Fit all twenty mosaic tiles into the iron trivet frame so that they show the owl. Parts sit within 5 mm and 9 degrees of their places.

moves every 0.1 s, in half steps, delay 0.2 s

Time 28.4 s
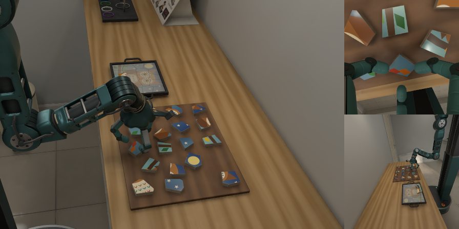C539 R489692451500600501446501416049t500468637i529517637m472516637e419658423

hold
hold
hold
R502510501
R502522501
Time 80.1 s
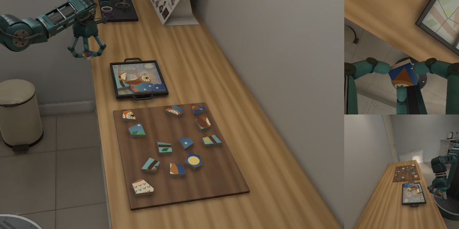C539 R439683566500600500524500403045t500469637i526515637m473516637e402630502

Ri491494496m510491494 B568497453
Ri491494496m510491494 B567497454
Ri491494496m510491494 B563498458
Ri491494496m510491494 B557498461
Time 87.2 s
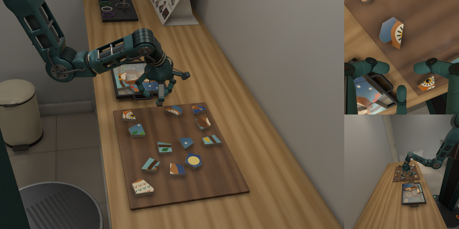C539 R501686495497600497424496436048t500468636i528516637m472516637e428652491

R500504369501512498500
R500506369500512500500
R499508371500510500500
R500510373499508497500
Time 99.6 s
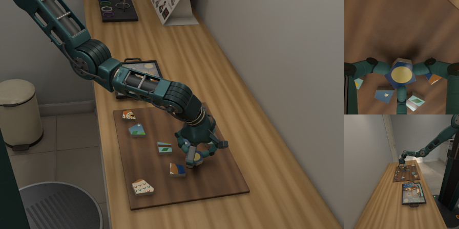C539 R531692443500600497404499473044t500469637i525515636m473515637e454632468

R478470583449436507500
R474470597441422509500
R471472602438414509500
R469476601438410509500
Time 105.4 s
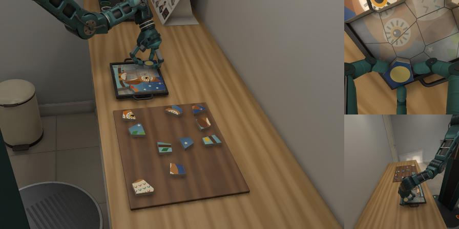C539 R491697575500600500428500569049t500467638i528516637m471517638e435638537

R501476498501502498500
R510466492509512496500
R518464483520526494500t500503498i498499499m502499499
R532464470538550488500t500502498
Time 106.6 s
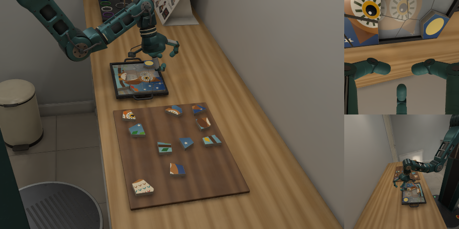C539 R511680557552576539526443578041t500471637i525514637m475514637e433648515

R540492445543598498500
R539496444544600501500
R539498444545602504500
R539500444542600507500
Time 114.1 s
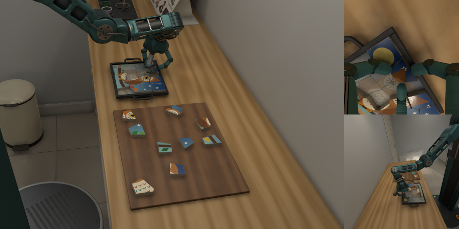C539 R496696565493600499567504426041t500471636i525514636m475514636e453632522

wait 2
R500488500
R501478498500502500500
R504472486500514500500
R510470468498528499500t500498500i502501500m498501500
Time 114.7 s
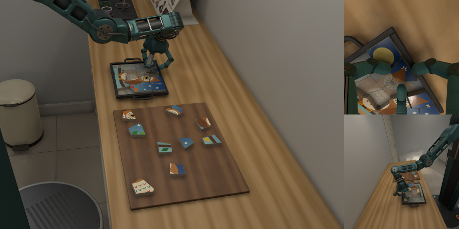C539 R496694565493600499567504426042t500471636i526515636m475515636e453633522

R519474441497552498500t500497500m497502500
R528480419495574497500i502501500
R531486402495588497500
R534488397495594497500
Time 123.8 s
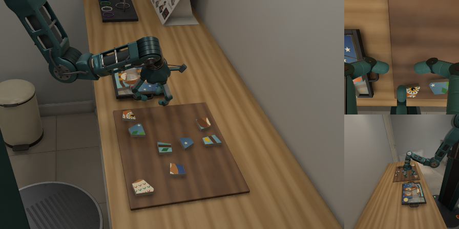C539 R501687495501600502472502404048t500467637i528516637m472516637e435649487

R527508378497494501500
R527510383497492501500
R522510394498492499500
R518510417498494499500
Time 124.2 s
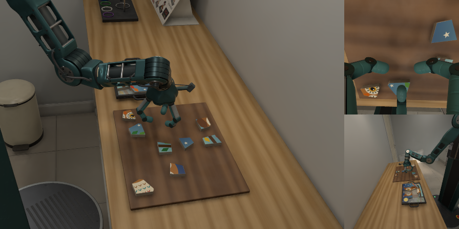C539 R507688469500600501476501403048t500467637i528516637m472516637e444642475

R513510440498494499500
R507514469
R502516489
R498514499
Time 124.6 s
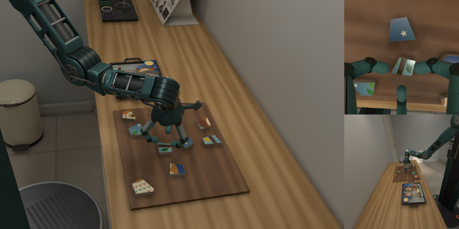C539 R511691453500600500481501402048t500467637i528516637m472516637e449635467

R500508500
hold
hold
hold
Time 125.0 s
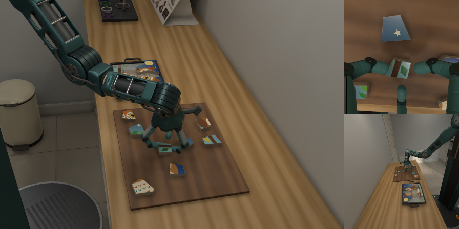C539 R511693452500600500481500402048t500467637i528516637m472516637e449635467

R501510503
R501520503
R500522500
R500518500t500503500i498499500m502499500
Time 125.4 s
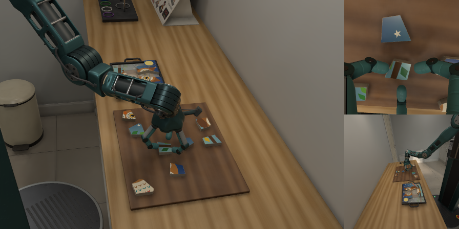C539 R511695453500600500481500402048t500467637i528516637m472516637e449635467

R500512500t500505500i496498500m504498500
R500506500
R500502500i495497500m505497500
Rt500502499i498499498m503498498
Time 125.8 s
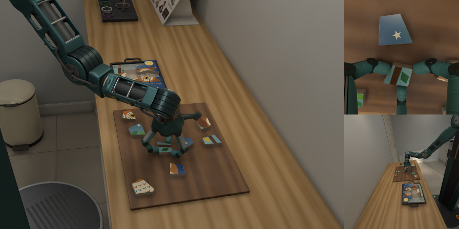C539 R511698453500600500481500402042t500471637i525515637m474515637e450635467

Rt500506497i493496496m507496496
Rt500509495i490494493m511494493
R500500500t500510495i489493493m511493493
R500490500
R502476501500498500500m511494494
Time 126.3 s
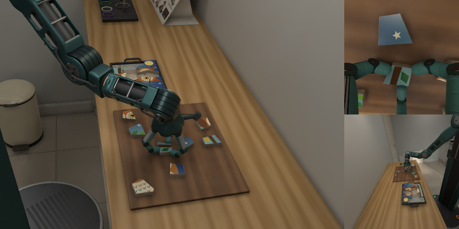C539 R511698452501600500481500402040t500472636i524514636m476514636e450635467

R509460505496492495500t500507497i492495496m507496496
R518452513490480489500
R535456531480458476500
R553464548471438463500
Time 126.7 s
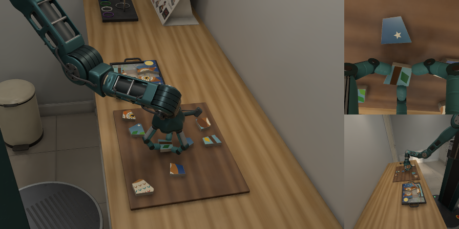C539 R512692453503600498485498401040t500472637i524514636m476514636e450636468

R558470566465422458500t500508496i491495495m508495496
R554474577462414458500t500509495i490494494m509494495
R544476585464410459500t500510495i489493494m511494494
R536480592466410463500
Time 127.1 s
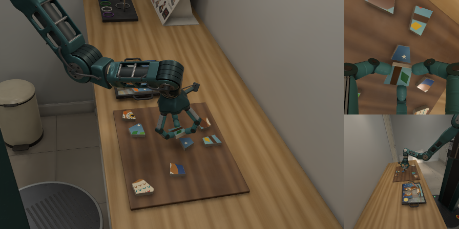C539 R523685464533593486529475407040t500472637i524514636m476514636e448641479

R525484594469410467500
R517486599469410470500
R508490603470410472500
R499492605471410475500
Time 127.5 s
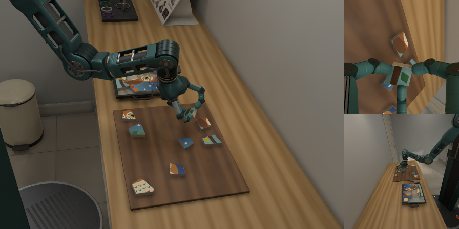C539 R531680484563577498567444451040t500472637i524514636m476514636e443645488

R489494606472412476500
R481494605473412479500
R473498603472414481500
R468498602471416482500
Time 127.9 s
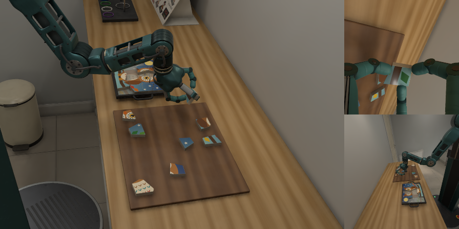C539 R530679504570568523569428503039t500472637i524514636m476514636e440647493

R460500600472416485500
R454500596472416485500
R446504593471416487500t500507496i493495496m507496497
R439506592470418489500i493495496
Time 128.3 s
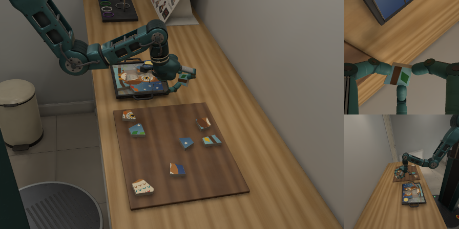C539 R522678529553568551535428559039t500472637i524514636m476514636e436649501

R434506586468418487500i493495496
R428506580468418487500i493495496
R421510576466418486500i493495496
R415512570465420488500i493495496
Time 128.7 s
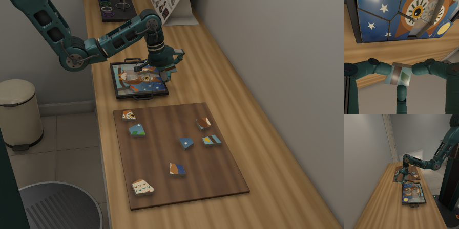C539 R507680548525577558485444581040t500472637i524514636m476514636e432650508

R409514562462420489500t500508495i492494495m508495496
R406514555462420486500t500509495i491493494m509494495
R400518545459420487500t500510495i489492494m510493495
R399520535457422486500i489492494
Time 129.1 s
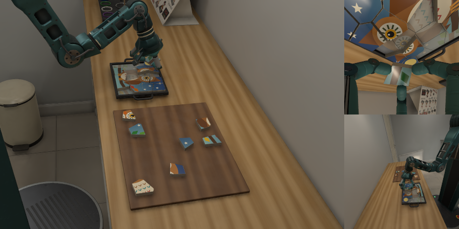C539 R488683561502590544434468568040t500472636i524514636m476514636e424651514

R406520525459430487500i489492494m510493495
R415520514463440487500t500509495i491493494m508494495
R436520505471454490500t500507496i493494496m506495497
R457518502481470493500i493494496
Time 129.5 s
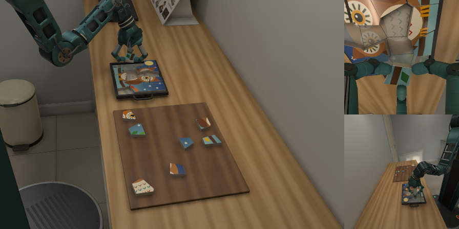C539 R467687567497599513405493530039t500472636i524514637m476514637e414654516

R477516500489484498500i493494495m506495496
R491514499i493494495m506495496
R500510500i493494495m506495496
Ri493494496m506495497
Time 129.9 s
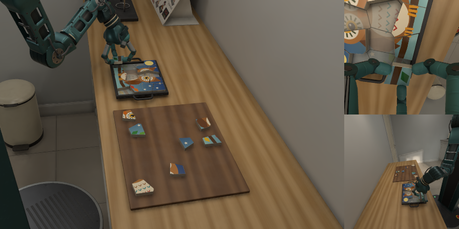C539 R459691567500600500401500510039t500472636i524514637m476514637e410655514

Ri493494496m506495497
R500500500i493494496m506495497
Ri493494496m506495497
Ri493494496m506495497
Ri493494496m506495497
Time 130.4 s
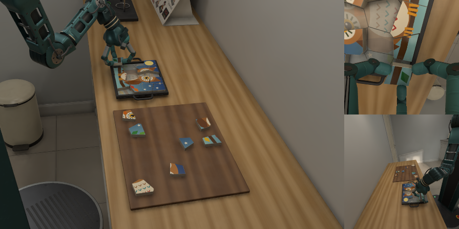C539 R459692567500600500401500511039t500472636i524514637m476514637e410655514

R501504498500504500500i493494496m506495497
R501508498500508500500i493494496m506495497
R501510498i493494496m506495497
R502512501i493494496m506495497
R503512499498500503500i493494496m506495497
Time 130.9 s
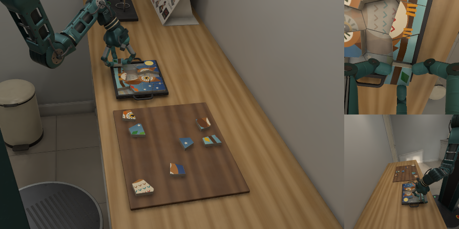C539 R459693566500600500401500514039t500472636i524514637m476514637e410655514

R501510498495500509500i493494496m506495497
R500508500494500510500i493494496m506495497
R501506503496500507500t500506497i495495497m505496497
R499504502498500503500t500502499i498498499m502499499
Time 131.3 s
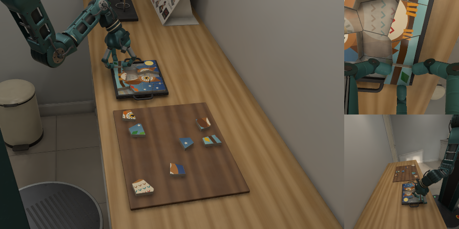C539 R460696566495600497401495514039t500472636i524514637m476514637e412654516

Rt500499500i501500500m499500500
Rt500498500i501501500m499501500
R500502500t500497500i502501500m498501500
Rt500497500i503502500m497502500
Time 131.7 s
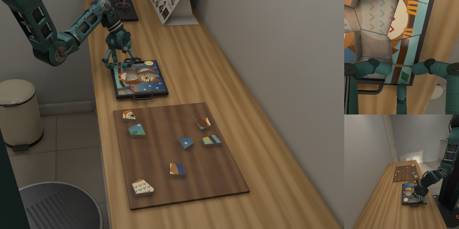C539 R459696566493600496401494514041t500471636i525514637m476514637e412654517

Rt500497500i504502501m497502500
R500500500i504502501
Ri504502502
Ri504502502
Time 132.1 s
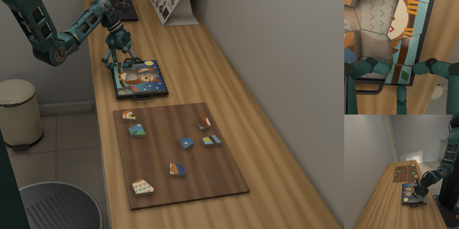C539 R460696567493600496401494514047t500468636i527515636m472516637e412654517

hold
Ri501500500
Ri499499499
R500498500i498499499
R500488500
R502476497502502501500
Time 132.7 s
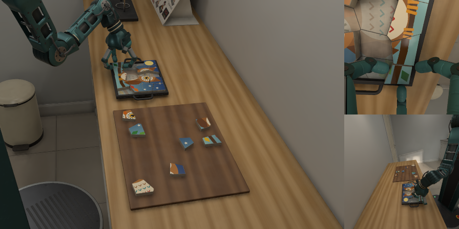C539 R459696566493600496401494514050t500467636i530517637m472516637e412654517

R514466488511516502500
R528464473521532504500
R543466452537554504500
R555468433548570501500
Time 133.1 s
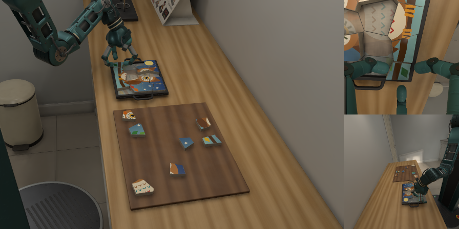C539 R461691565492600502403492522049t500467636i528516637m472516637e414654515

R560470420555580498500
R560472413557582495500
R558476409557582495500
R553480408555582494500
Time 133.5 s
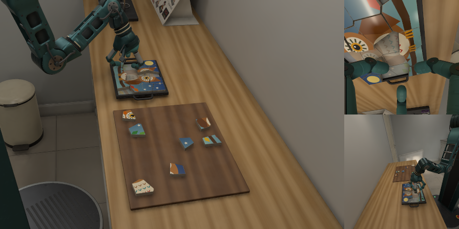C539 R474684552503592540425475562049t500467636i528516637m472516637e410656503

R549484404552582492500
R546486401549580492500
R543488398551580493500
R540490396550580495500
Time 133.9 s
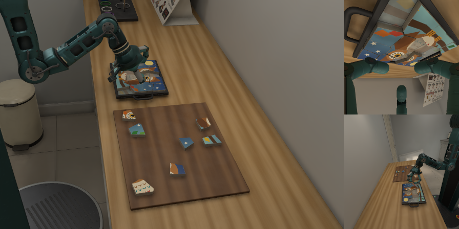C539 R486679532538569561467448579049t500467636i528516637m472516637e399658495

R536494395547580496500
R531494395547578496500
R525490393546578497500
R523486392547578500500
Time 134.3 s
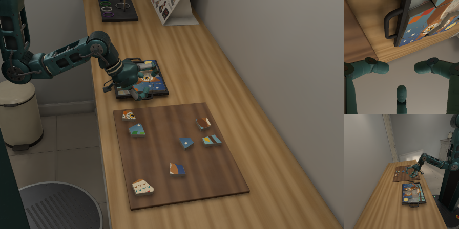C539 R495677510573547550508422562049t500467636i528516637m472516637e392657495

R520488393547578503500
R516494393549578504500
R512502392550578507500
R510508391552578511500
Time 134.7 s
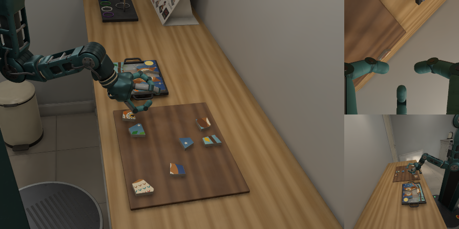C539 R501674486592536516533407518049t500467636i528516637m472516637e394657496

R505512391553580513500
R503516392555580517500
R499516394558580521500
R496514395560580525500
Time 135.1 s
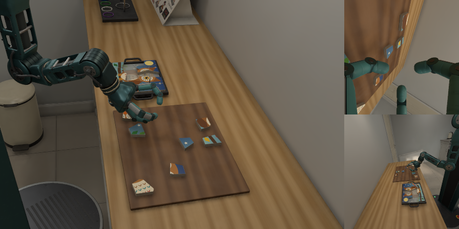C539 R503676462587545478535414462049t500467636i528516637m472516637e404657492

R493516395562582528500
R490518398563580531500
R488522404561576535500
R486524412559572534500
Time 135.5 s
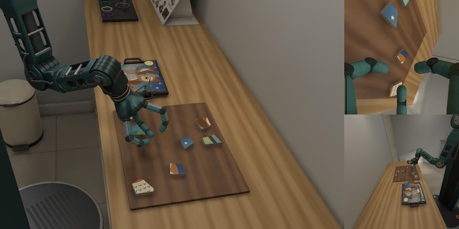C539 R501680440556573461511447416049t500467636i528516637m472516637e422653479

R485524425553562532500
R485522437546554528500
R486522450539546524500
R485520458532540520500
